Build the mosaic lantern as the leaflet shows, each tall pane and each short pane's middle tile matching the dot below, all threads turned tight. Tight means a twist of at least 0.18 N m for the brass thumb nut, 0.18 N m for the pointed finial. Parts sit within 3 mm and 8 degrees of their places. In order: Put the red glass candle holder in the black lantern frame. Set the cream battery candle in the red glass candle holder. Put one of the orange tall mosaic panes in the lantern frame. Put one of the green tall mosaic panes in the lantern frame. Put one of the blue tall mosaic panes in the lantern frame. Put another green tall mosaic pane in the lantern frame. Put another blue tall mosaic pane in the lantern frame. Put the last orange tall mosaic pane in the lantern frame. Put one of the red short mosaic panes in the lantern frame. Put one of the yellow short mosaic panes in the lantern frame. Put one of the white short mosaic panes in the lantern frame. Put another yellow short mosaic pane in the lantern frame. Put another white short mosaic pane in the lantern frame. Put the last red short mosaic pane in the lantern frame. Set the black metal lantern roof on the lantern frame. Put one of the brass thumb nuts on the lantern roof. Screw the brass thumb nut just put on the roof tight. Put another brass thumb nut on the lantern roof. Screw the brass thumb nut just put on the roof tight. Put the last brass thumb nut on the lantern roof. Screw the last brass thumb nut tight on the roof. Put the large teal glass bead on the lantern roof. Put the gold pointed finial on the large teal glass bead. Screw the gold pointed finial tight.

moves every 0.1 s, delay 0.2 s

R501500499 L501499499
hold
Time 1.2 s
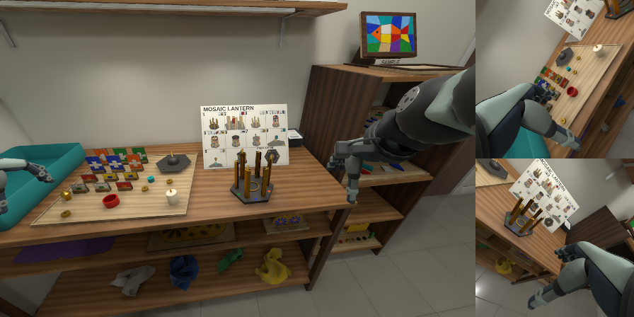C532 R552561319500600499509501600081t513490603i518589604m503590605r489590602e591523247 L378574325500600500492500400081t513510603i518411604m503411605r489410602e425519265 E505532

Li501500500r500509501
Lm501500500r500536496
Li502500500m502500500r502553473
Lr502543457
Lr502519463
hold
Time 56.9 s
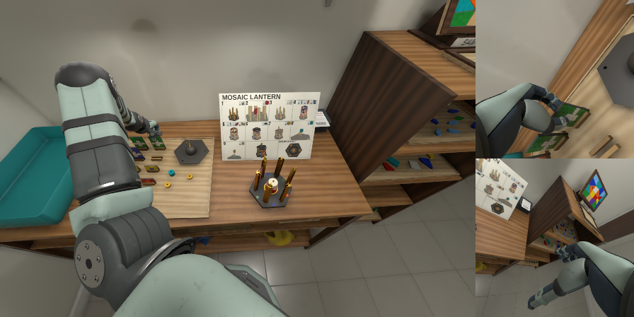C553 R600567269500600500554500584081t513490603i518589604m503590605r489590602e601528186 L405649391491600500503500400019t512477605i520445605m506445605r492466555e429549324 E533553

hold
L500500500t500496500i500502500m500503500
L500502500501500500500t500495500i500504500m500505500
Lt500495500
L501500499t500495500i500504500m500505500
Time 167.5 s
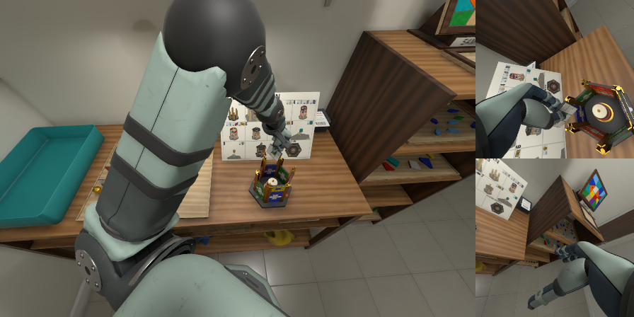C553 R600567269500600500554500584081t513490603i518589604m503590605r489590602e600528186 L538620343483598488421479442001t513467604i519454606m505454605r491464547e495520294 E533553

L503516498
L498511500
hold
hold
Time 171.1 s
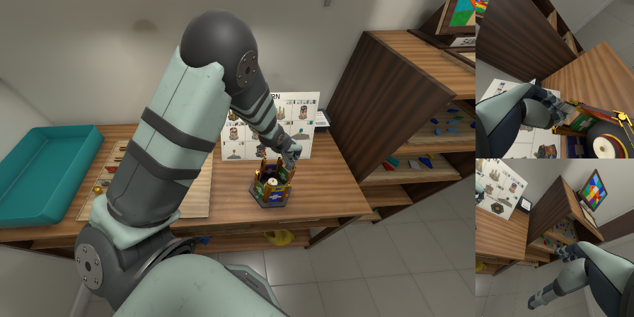C553 R600567269500600500554500584081t513490603i518589604m503590605r489590602e600528186 L546631343505600498417503445001t513467604i521454605m504454605r491464547e493526304 E533553

hold
L499509499
L499518499
L499517500
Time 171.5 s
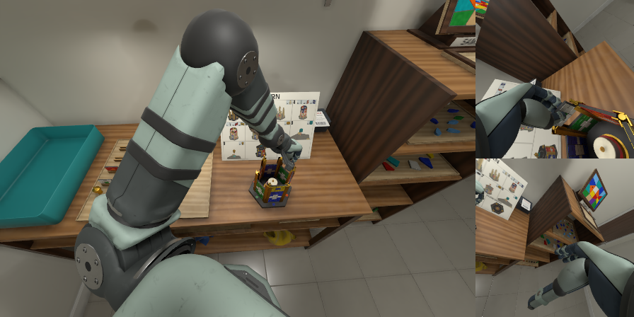C553 R600567269500600500554500584081t513490603i518589604m503590605r489590602e600528186 L546631343505600499417503445001t513467604i521454605m504454605r491464547e494527304 E533553

L499510500
L498504499
L498501499i496511496
hold
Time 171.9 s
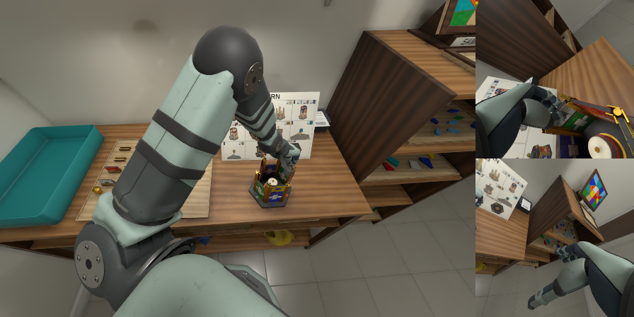C553 R600567269500600500554500584081t513490603i518589604m503590605r489590602e600528185 L546638343505600498416503445001t513467604i521454605m504454605r491464547e496531306 E533553

hold
hold
Lt502485494i499509496m500506497
L499501500t501495498i500503499m500502499
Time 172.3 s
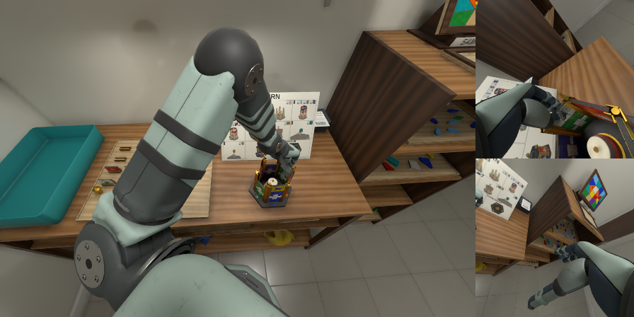C553 R600567269500600500554500584081t513490603i518589604m503590605r489590602e600528186 L546638343505600498416503445001t513467604i518454605m504454605r491464547e496531307 E533553

Lt500501500i500499500m500499500
hold
Li500499500m500499500
Lt500501500i500499500m500499500
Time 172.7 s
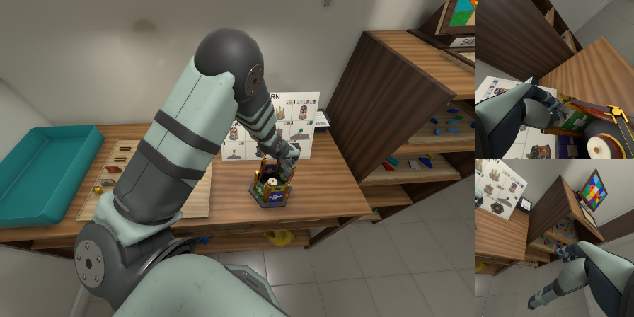C553 R600567269500600500554500584081t513490603i518589604m503590605r489590602e600528186 L546638343505600498416503445004t512469604i518453606m504453605r491464547e496531307 E533553

Lt500503500i500497500m500497500
L498498499t500507500i500493500m500493500r500501502
L498489499i501494500r501502505
L498478500m501496500r501502506
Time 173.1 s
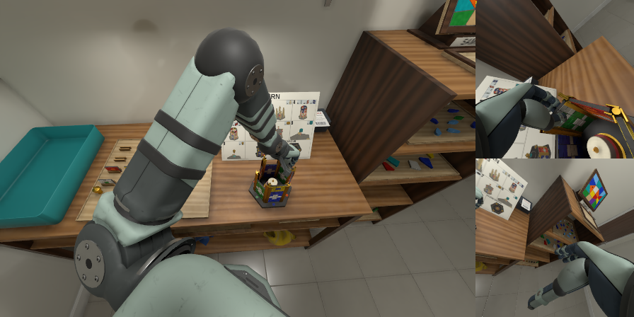C553 R600567269500600500554500584081t513490603i518589604m503590605r489590602e600528186 L546638343505600498416503445008t512471604i518450606m504451605r491464547e496531307 E533553

L494467502500499499500r500501505
L486462505500498500500i501499500r500500504
L469475514500495500500
L452491523500492500500
